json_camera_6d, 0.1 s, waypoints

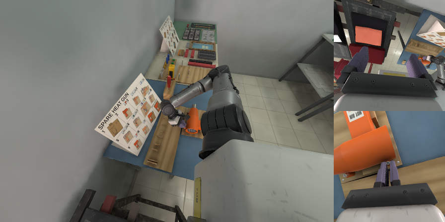R 102 91 719, 59 64 49, -39 76 -52, 8. L -310 228 93, 0 56 83, 17 -82 55, 94. Base. Head -80 56. Camera 1563, 0 -56 -83
{"right": {"position": [0.102, 0.091, 0.719], "rotation": [0.707, -0.117, -0.697, -0.387, 0.761, -0.520], "gripper": 0.008}, "left": {"position": [-0.310, 0.228, 0.093], "rotation": [-0.985, -0.144, 0.098, 0.174, -0.815, 0.552], "gripper": 0.094}, "base": [0.000, 0.000, 0.000], "head": [-1.396, 0.975]}

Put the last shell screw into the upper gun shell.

{"right": {"position": [0.102, 0.092, 0.721], "rotation": [0.708, -0.110, -0.697, -0.386, 0.766, -0.513], "gripper": 0.017}, "left": {"position": [-0.310, 0.228, 0.093], "rotation": [-0.985, -0.144, 0.098, 0.174, -0.815, 0.553], "gripper": 0.094}, "base": [0.000, 0.000, 0.000], "head": [-1.396, 0.991]}
